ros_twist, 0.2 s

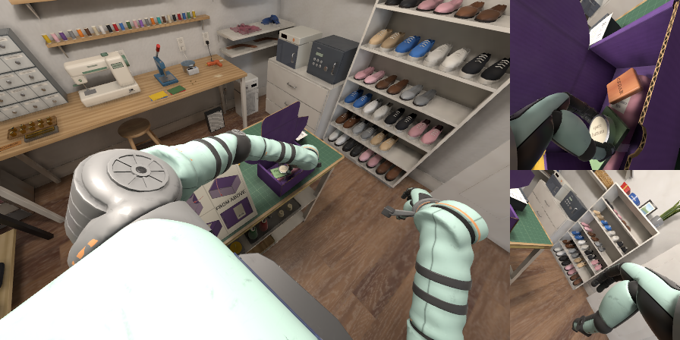R 507 -112 242, 23 -3 -97, 97 11 22, 54, tips 12 7 105, 18 73 106, 3 73 105. L 531 292 59, -16 10 -98, -52 -85 0, 45, tips 13 -13 105, 17 -72 108, 3 -70 106. Base. Head 41 52. Camera 50 50 713, 46 41 -79, 66 -75 0

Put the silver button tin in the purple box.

right_twist: {linear: {x: 0.013, y: 0.003, z: 0.046}, angular: {x: -0.11, y: -0.06, z: 0.68}}
right_gripper: {position: 0.066}
right_thumb: {thumb_x: 0.000, thumb_y: 0.000, thumb_z: 0.000}
right_index: {index_x: 0.000, index_y: 0.000, index_z: 0.000}
right_middle: {middle_x: 0.000, middle_y: 0.000, middle_z: 0.000}
left_twist: {linear: {x: 0.001, y: -0.001, z: 0.143}, angular: {x: 0.00, y: 0.00, z: 0.00}}
left_gripper: {position: 0.049}
left_thumb: {thumb_x: -0.001, thumb_y: 0.014, thumb_z: 0.002}
left_index: {index_x: 0.000, index_y: -0.005, index_z: 0.003}
left_middle: {middle_x: 0.001, middle_y: -0.011, middle_z: 0.000}
cmd_vel: {linear: {x: 0.000, y: 0.000}, angular: {z: 0.00}}
head: {pan: 0.00, tilt: 0.00}
